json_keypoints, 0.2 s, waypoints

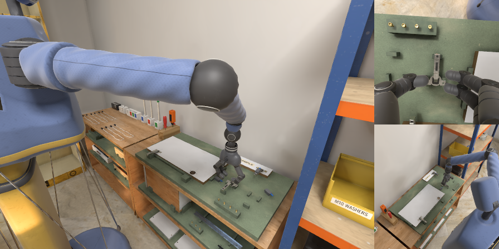R 741 -484 94, 1 0 -100, -21 98 -1, 32, tips 0 -28 158, 15 27 160, -15 26 160. Base. Camera 133 -1008 751, 51 76 -40, 83 -56 -1
{"arm": {"points": [740.2, -483.7, 213.9, 746.3, -509.6, 94.1, 735.6, -458.9, 93.8], "thumb": [0.0, -27.8, 158.4], "index": [15.2, 26.7, 160.0], "middle": [-15.2, 26.3, 160.2]}, "base": [0.0, 0.0, 0.000]}

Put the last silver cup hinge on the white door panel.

{"arm": {"points": [739.5, -485.4, 193.7, 745.1, -507.7, 73.6, 735.4, -461.9, 73.8], "thumb": [0.0, -25.8, 157.9], "index": [15.2, 24.7, 159.5], "middle": [-15.2, 24.3, 159.7]}}
